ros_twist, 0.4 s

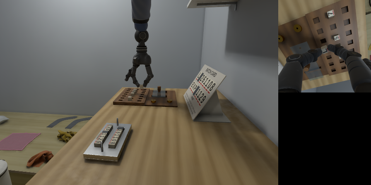R 691 -672 893, 0 0 -100, 34 94 0, 63, tips 0 -18 176, 15 17 179, -15 118 160. Base. Camera -298 -848 1122, 94 19 -27, 19 -98 -1

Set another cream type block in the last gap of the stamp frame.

twist: {linear: {x: -0.237, y: -0.003, z: 0.007}, angular: {x: -0.01, y: 0.03, z: -0.04}}
gripper: {position: 0.048}
thumb: {thumb_x: 0.000, thumb_y: 0.000, thumb_z: 0.000}
index: {index_x: 0.000, index_y: 0.000, index_z: 0.000}
middle: {middle_x: 0.000, middle_y: 0.000, middle_z: 0.000}
cmd_vel: {linear: {x: 0.000, y: 0.000}, angular: {z: 0.001}}
